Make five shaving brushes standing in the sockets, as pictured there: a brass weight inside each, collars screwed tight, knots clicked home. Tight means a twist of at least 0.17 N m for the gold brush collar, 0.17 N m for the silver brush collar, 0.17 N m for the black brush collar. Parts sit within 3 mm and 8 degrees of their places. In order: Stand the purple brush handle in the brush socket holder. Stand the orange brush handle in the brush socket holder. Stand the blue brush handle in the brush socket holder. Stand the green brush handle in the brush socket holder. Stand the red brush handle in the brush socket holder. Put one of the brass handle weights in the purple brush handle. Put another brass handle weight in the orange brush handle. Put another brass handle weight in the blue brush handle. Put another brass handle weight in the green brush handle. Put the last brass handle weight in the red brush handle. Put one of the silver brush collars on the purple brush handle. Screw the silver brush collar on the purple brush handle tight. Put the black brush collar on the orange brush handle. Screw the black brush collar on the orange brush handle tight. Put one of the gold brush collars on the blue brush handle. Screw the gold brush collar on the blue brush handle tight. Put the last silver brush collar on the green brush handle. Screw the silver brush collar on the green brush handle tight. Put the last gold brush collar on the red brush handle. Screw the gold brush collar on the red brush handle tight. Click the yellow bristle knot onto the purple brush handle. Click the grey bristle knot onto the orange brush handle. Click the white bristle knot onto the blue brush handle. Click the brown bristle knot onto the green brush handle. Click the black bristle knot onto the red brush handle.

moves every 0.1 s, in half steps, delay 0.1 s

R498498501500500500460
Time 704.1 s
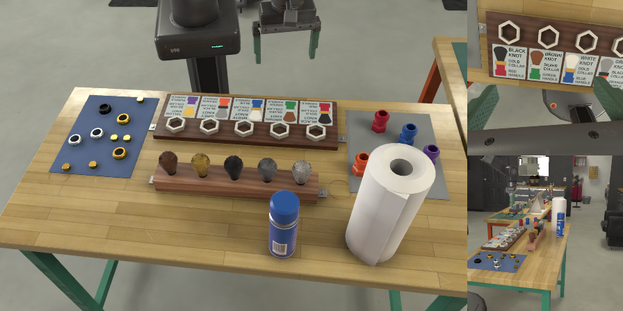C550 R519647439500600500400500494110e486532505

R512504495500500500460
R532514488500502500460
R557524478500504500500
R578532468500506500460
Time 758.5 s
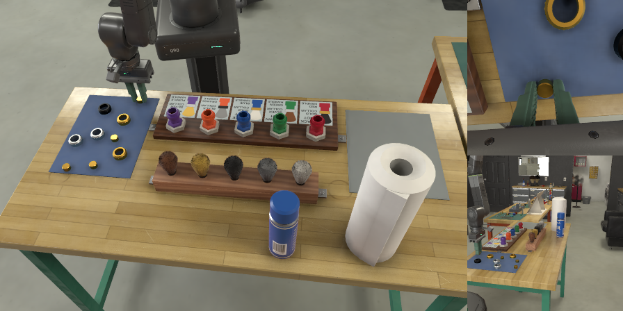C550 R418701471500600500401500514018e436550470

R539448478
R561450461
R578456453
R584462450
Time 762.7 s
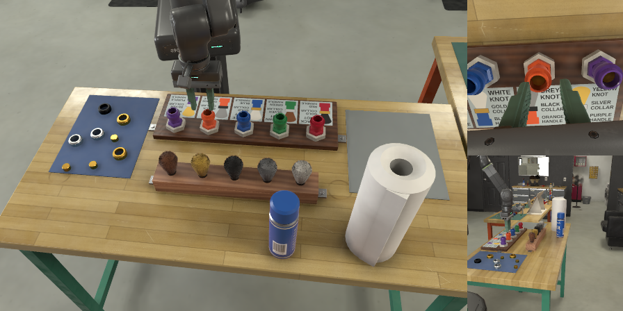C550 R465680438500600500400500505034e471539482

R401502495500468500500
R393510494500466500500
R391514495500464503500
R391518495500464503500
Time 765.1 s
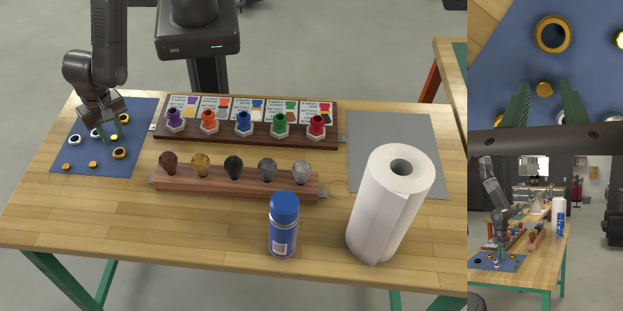C550 R406701434500600500420500440034e432558462

hold
hold
hold
R501498502500500500494
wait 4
R504498502
hold
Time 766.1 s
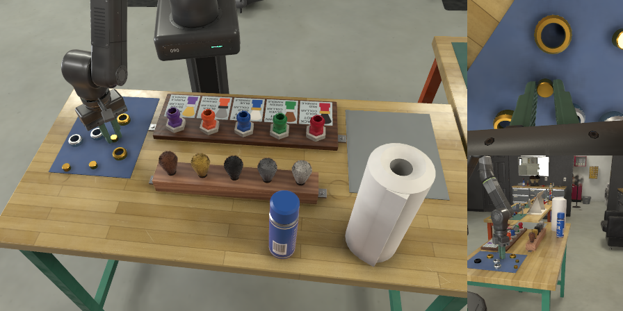C550 R406701434500600500420500440018e432558462

hold
hold
R508476501500504500500
R520454502500510500500
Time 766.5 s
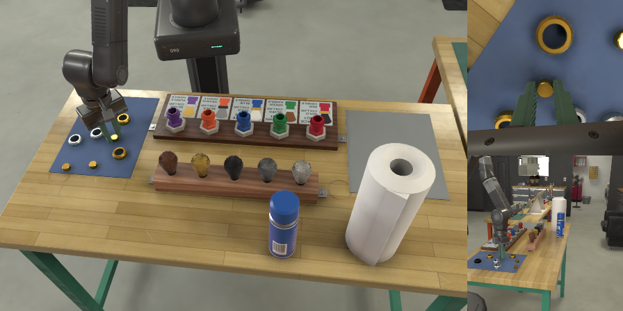C550 R407699434500600500419500441018e433557463

R549444503500516500500
R576448503500522500500
R592452501500524500500
R601458501500526500500
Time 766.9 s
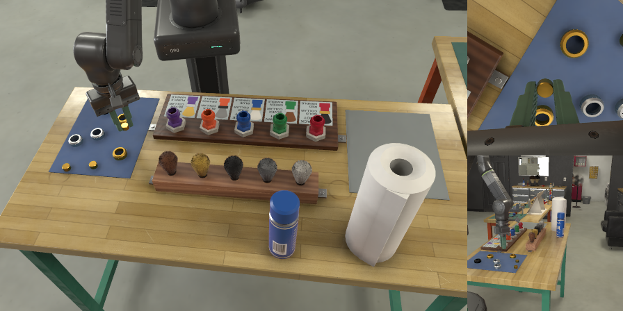C550 R421688434500600500411500454018e445547471

R603464501502526499500
R603466501500526497500
R606476502499526498500
R608486503500526500500
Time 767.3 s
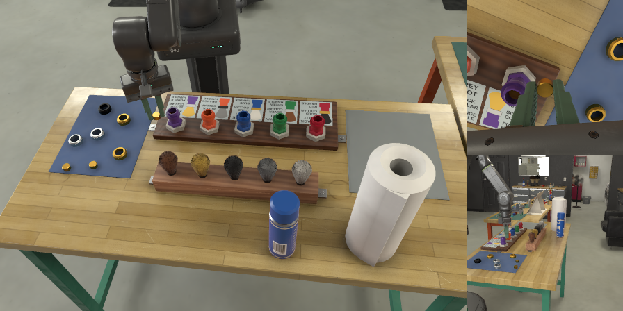C550 R444681434500600500404500472018e460542477

R608494500500526500500
R608496500499528498500
R608498500500528497500
R608498500500526497500
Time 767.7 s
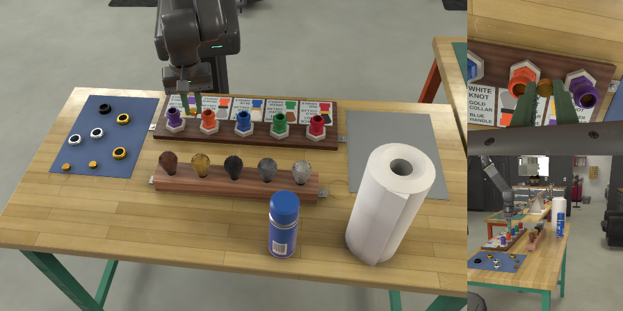C550 R465680435499600500400499491018e470541479

R608500500499526498500
R602500503499524498500
R581500502502520499500
R555498500502514499500
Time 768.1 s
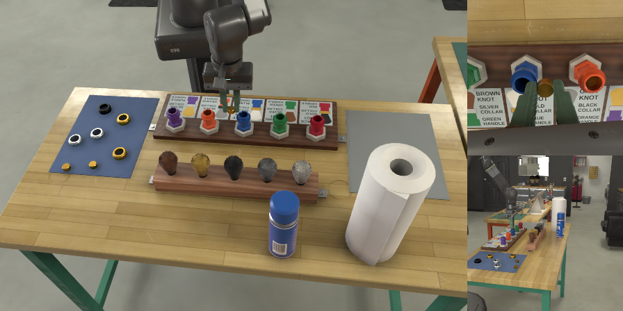C550 R490681435499600500401499511018e486542482

R527498501499508498500
hold
R498498501
hold
